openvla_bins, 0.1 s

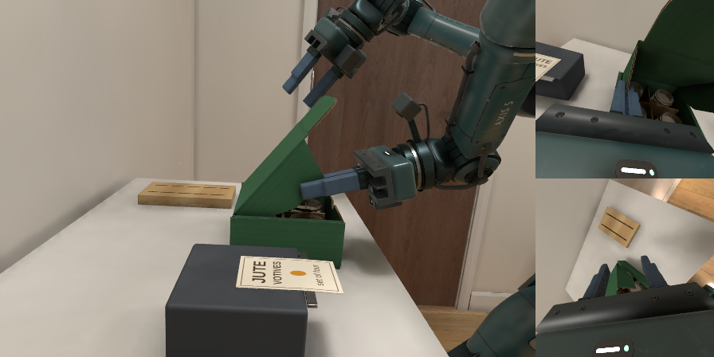R 60 -155 710, -63 71 31, 62 21 75, 56. L 56 13 521, -98 22 5, -1 -26 96, 2. Base. Camera 243, 5 -97 -24

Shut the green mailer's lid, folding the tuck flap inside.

120 121 115 110 147 115 129 128 128 128 128 128 128 8 128 128 128
